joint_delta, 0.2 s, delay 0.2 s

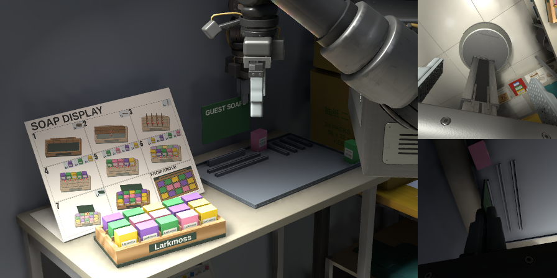R joints 97 80 -110 74 -77 4 39, 391 -691 186, 1 -1 -100, -72 70 -1, 2. L joints 128 9 -86 132 -69 34 -139, 313 50 428, 0 0 -100, 0 -100 0, 110. Torso joints 882. Base. Camera 259 1253 821, 11 -92 -36, -99 -11 -2

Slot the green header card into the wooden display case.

R582516492702437478692498 L499501499502500498501500 T501 B500500500
